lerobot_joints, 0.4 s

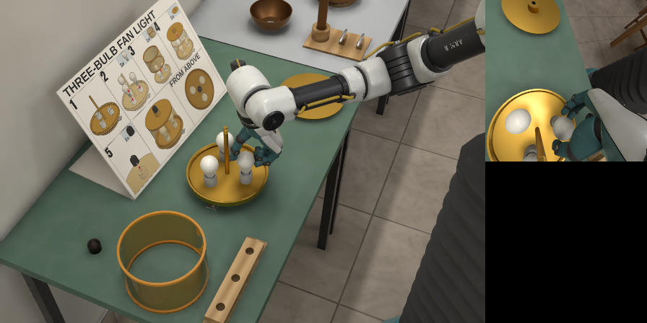R joints 3 39 94 38 -105 -167, 353 -483 101, 45 -12 -88, -87 14 -47, 43, tips 15 18 125, 23 76 125, 7 75 125, -10 40 66, -22 39 60. Torso joints 439. Base. Camera 731 347 1115, -27 -61 -75, -91 41 -1
{"j1.pos": 2.6, "j2.pos": 38.8, "j3.pos": 94.2, "j4.pos": 38.2, "j5.pos": -105.2, "j6.pos": -167.1, "grip.pos": 45, "thumb_x.pos": 15.5, "thumb_y.pos": 17.7, "thumb_z.pos": 124.6, "index_x.pos": 23.4, "index_y.pos": 76.1, "index_z.pos": 125.4, "middle_x.pos": 6.6, "middle_y.pos": 75.4, "middle_z.pos": 125.2, "ring_x.pos": -10.0, "ring_y.pos": 40.0, "ring_z.pos": 65.5, "little_x.pos": -21.5, "little_y.pos": 39.0, "little_z.pos": 59.8, "t1.pos": 439.4, "forward.pos": 0.0, "left.pos": 0.0, "turn_left.pos": 0.0}

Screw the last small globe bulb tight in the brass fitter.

{"j1.pos": 2.8, "j2.pos": 38.4, "j3.pos": 94.0, "j4.pos": 37.5, "j5.pos": -105.4, "j6.pos": -167.6, "grip.pos": 37, "thumb_x.pos": 15.5, "thumb_y.pos": 23.7, "thumb_z.pos": 124.6, "index_x.pos": 23.4, "index_y.pos": 71.1, "index_z.pos": 125.4, "middle_x.pos": 6.6, "middle_y.pos": 70.5, "middle_z.pos": 125.2, "ring_x.pos": -10.0, "ring_y.pos": 40.0, "ring_z.pos": 65.8, "little_x.pos": -21.3, "little_y.pos": 39.0, "little_z.pos": 59.8, "t1.pos": 439.4, "forward.pos": 0.0, "left.pos": 0.0, "turn_left.pos": 0.0}
